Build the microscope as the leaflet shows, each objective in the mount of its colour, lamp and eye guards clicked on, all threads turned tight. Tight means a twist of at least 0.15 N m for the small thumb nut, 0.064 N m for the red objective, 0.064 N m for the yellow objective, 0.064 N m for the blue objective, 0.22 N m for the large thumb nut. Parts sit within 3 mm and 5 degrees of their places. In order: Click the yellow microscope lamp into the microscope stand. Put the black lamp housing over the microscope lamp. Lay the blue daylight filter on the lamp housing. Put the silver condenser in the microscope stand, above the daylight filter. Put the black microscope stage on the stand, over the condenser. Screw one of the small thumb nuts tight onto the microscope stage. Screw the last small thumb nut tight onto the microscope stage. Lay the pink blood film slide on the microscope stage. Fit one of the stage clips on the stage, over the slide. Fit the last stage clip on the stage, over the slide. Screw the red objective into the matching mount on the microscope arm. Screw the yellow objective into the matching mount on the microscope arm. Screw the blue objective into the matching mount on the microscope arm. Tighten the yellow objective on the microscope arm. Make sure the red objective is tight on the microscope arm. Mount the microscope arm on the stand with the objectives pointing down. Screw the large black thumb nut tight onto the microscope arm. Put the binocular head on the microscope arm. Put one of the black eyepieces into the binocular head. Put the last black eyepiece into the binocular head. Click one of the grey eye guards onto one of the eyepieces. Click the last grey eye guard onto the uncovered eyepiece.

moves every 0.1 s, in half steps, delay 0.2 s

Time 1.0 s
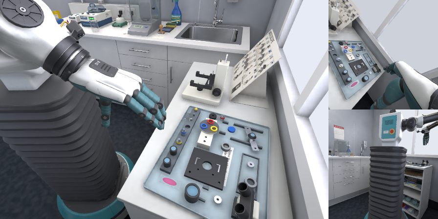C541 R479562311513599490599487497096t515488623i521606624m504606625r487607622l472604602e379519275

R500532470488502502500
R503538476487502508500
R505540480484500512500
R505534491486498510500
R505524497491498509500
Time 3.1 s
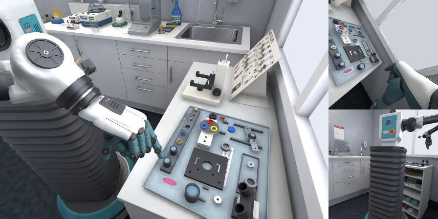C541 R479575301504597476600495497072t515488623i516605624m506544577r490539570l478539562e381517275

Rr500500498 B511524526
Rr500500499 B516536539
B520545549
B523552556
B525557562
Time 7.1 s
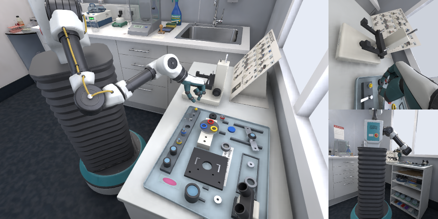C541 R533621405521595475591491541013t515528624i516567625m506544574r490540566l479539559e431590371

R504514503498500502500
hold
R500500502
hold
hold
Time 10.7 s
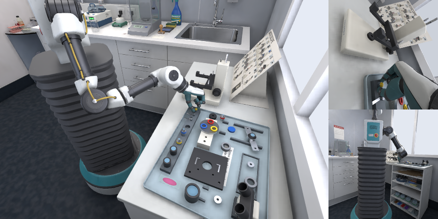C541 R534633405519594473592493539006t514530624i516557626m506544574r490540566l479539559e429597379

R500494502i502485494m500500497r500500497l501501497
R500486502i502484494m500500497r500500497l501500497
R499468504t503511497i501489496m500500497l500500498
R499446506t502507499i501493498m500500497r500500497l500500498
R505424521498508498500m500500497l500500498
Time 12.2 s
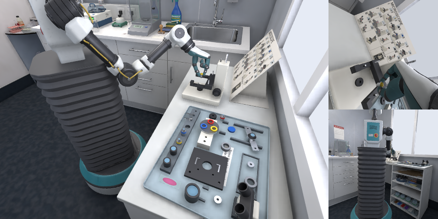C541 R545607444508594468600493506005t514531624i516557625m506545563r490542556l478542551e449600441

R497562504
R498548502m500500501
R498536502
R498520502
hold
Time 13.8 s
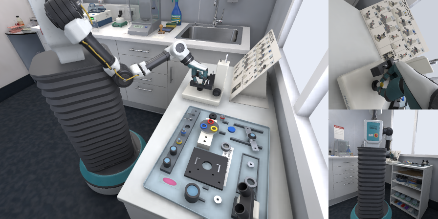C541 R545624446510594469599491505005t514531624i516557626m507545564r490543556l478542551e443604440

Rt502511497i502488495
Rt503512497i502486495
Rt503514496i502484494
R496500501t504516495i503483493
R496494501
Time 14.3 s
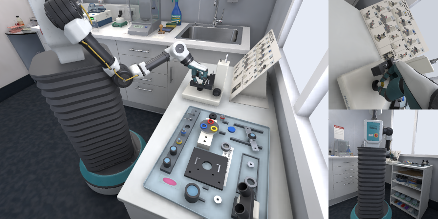C541 R545625446511594469599490505004t513532624i516557625m507545563r490543556l478542551e443604439

R498492502
hold
Rt502511497i502489496
Rt501507498i501493498
R496498499
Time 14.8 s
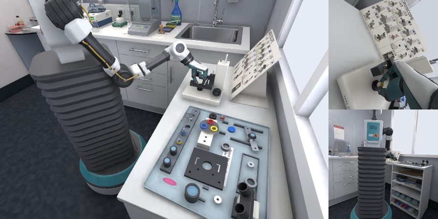C541 R545624446510594469599491505005t514532624i516557625m507545563r490543556l478542551e443604440

R496504499
R498506500
R498506502
Rt503508498i502490497
Rt503510498i502488496
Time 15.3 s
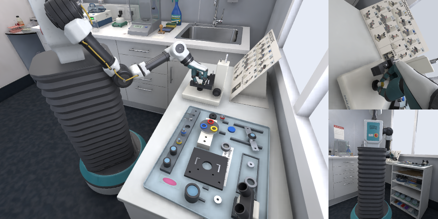C541 R545625446511594469599490505005t513532624i516558626m507545563r490543556l478542551e443604439

Rt503512497i502487495
R496502501t504514496i503485494
R496496501t504516495i503483493
R496488501
R498482502
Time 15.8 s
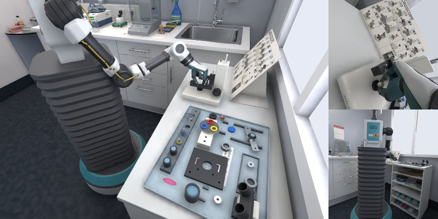C541 R545625446511594469599490505004t514532624i517557625m507545563r490543556l478542551e443604439

R498480502t503511497i502489496
R498486502t502507498i501493498
hold
Rt501507498
Rm500500501
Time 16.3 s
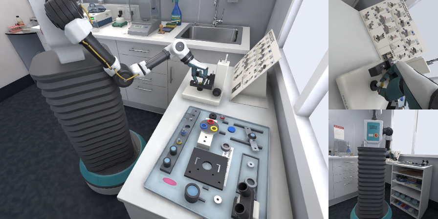C541 R545622446511594469599491505005t515531624i516557626m507545563r490543556l478542551e443604440

hold
hold
hold
R496496499
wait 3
R498500500
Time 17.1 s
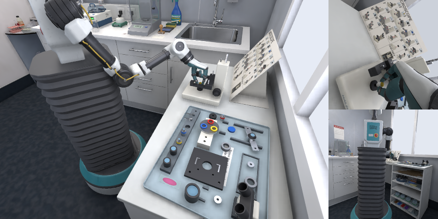C541 R545622446510594469599491505005t515531624i516557626m507545564r490543556l478542551e443604440

R500502500498500502500
R500504500t499507498
R500502500
hold
R498500502500502500500
R498504502
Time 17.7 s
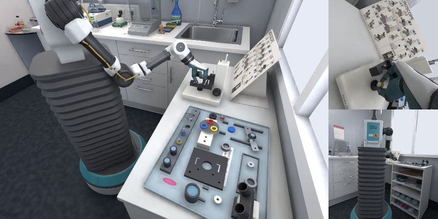C541 R545624445510594468600492505005t514531624i516557626m507545564r490543556l478542551e444603440

R498508502
R498510500498498500500
R498510500
hold
R496500501t501508498i501492497
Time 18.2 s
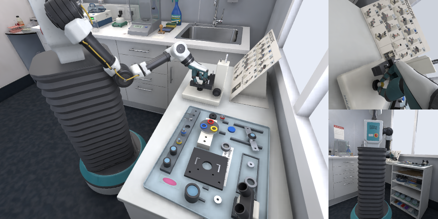C541 R546626446509594467600492505005t514531624i516557626m507545564r490543556l478542551e443604439

Rt502510498i502490497
Rt502512497i502488496m500500499
Rt502513496i502487495
R498500500t501506498i501493497
R498500500500502500500t500499500i500500499m500500501
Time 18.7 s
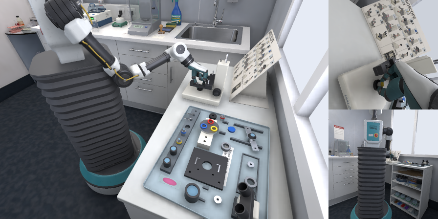C541 R545626446510594467600492505005t514532624i516557626m507545563r490543556l478542551e443604440

Rt500497500i500502500
R498498500500500500500t500496500i499504500
R498488500t500496500i499504500
R496474499
R496466501505500495500t501499500i500505500m500500502r500499502l500499501
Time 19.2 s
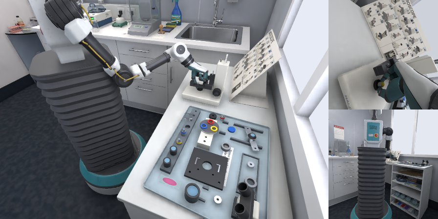C541 R545626445509594467600492505011t514528624i516561625m507545564r490543556l478542551e443604439

R494474501512500487500t501501500m500499505r500498504l500499503
R492486499519500480500i500503500m500500504r500499503
R492490497524502475500m500499506r500499506l501499505
R492490497524502475500m500499505
R492490497521502477500r500499505l500500503
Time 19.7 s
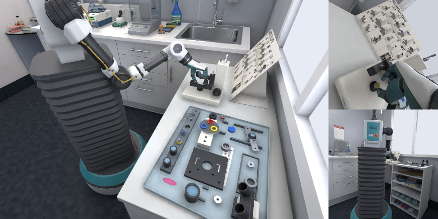C541 R545622446521595478598479503013t514527624i515566625m507544569r490541560l478540555e439606436

R494492497517500482500m499500502r500500502l500500502
R496494499512500487500m499500502r500500502
hold
R498496502m500500501l501500501
R498496502500500498500
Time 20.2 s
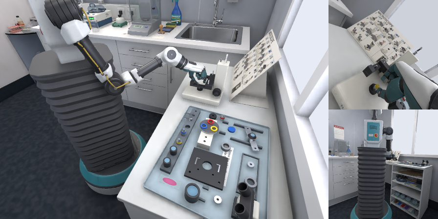C541 R545621445533594491594466498012t514528624i515566625m506543574r490540566l478540558e433609430

Rl500499501
Rl500499501
Rt501503500i500496500
hold
R498496502500502500500t501503500i500496500
Rt500503500i500496500
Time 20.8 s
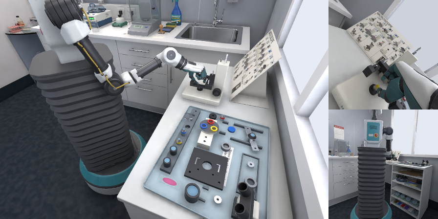C541 R545621445534594491594465498010t515529624i515564625m506543574r490540566l478539560e432609430

R498496502500500500500i500496500
R498498500t500503500i500496500
Ri501495500
Rt500503500i501495500
R498498502i501495500
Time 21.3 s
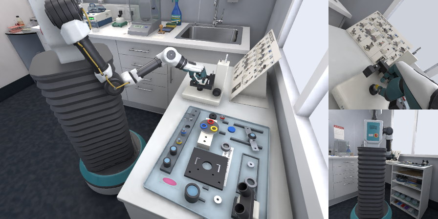C541 R545621445534594491594466498003t515533624i516558625m506543574r490540566l478539560e432609430

R498506502t500503501i500495500
R498516502t500503501i500496500
R498522502t500504500
R498524502t500505500
R500530500t500505500
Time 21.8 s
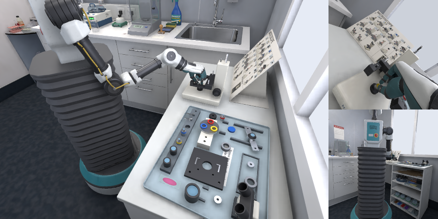C541 R545622445534593491594465498000t515537625i516552626m506543574r490540566l478539560e432610430

R502536500t501505500
Rt502506497i502489496m500500499r500500499l500500499
R504534499m500500498
R504532499499500506500r500500498l501501498
R504528499m500500498
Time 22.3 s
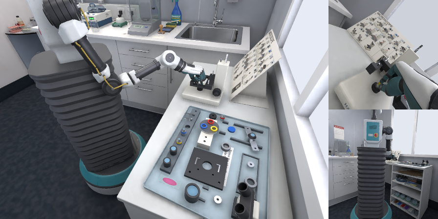C541 R544623446536593491593464498000t513539624i516555626m506543574r490540566l478539559e431610430

R502514498
R502498498
R502486498
R500480500t501509498r500500499
R498482502i501493498
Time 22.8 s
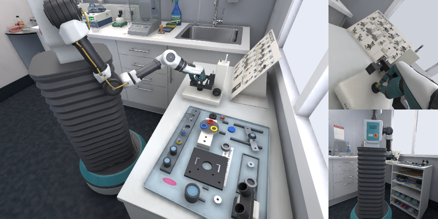C541 R544623445534594491594466498000t514538624i517551625m506543571r490540564l479540558e432609430

Rt501508498i501492497l500500499
Rt502509497i502490496m500500499
Rt502510497i502489496
Rt502511496i502489496r500500499
R500486500t501508497i501493497
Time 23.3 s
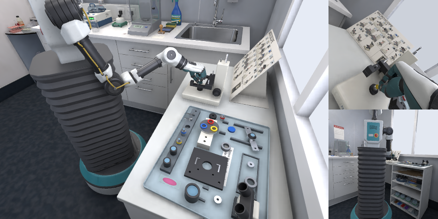C541 R544621445534594491594466498000t515540624i517549625m506543571r490540563l479540557e433609430

R500464500t501492500i499510501m500500501r500500501l500500501
R498436498t501476501i498529502m500500503r500500502l500500502
R495416493t501472500i498531501m500500504l500499502
R490416468t500478500i499527498r500500502l500500502
R483430429i499514498l500500501
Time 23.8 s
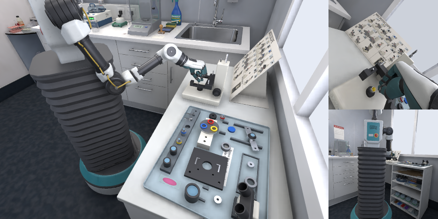C541 R545612445534594491594466498014t515526625i516565628m506543572r490540564l479540558e436608431

R476452396500504500500
R472466381500514502500
R472476381501528504500
R475484388501544506500
R476488392501556506500
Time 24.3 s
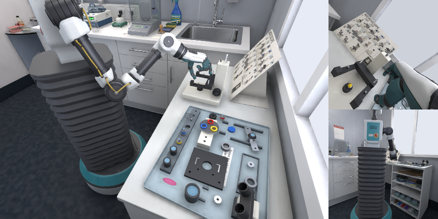C541 R540599423532594489594467492040t515509624i515584625m506543574r490540566l478539559e439604402

R476492392501562508500
R477494386501562508500
R478498380503560508500
R475500373501562506500
R474502375501560506500
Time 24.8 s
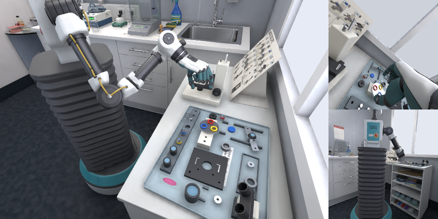C541 R534597393518596479581473447040t515509624i515584625m506543574r490540566l478539559e442593381

R474504377501560508500
R475506373503562508500
R476510378503560508500
R476514378501562508500
R477518384501560506500
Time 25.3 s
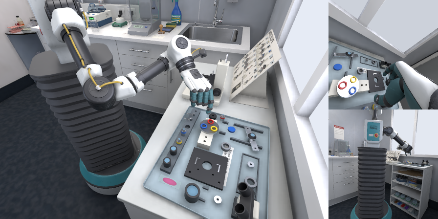C541 R527600360499597476544479413040t515509624i515584625m506543574r490540566l478539559e444573361

R479520390501558506500
R478524392501552506500
R477534390501542506500
R475544390501526504500
R474554396500512500500
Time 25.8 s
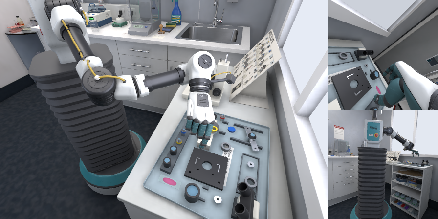C541 R521606331483597483497482402040t515509624i515584625m506543575r490540566l478539559e449570363

R479558416
R484560441
R490554466
R496542483
R499526496
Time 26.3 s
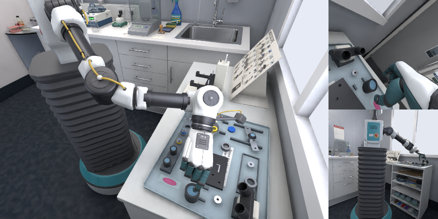C541 R516620308480597486488483402040t515509624i515584625m506543575r490540566l478539559e450572364

R498510500
hold
hold
hold
hold
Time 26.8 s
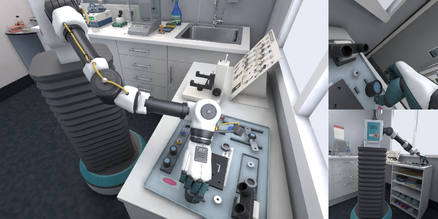C541 R516625306481597485489483402040t515509624i515584625m506543575r490540566l478539559e451574367

hold
R497496506
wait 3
R494510503
R491524505
R491528505
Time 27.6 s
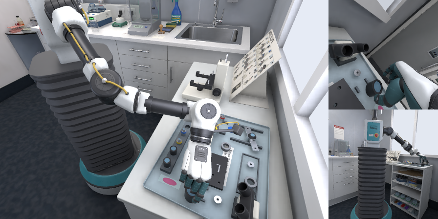C541 R516625307481597485489483402040t515509624i515584625m506543575r490540566l478539559e451574367

R495522503
R497510504
hold
hold
hold
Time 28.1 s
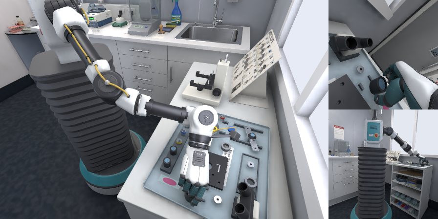C541 R515631307481597485489483402040t515509624i515584625m506543575r490540566l478539559e452577369

hold
R496496501
R496494499
hold
R496494501
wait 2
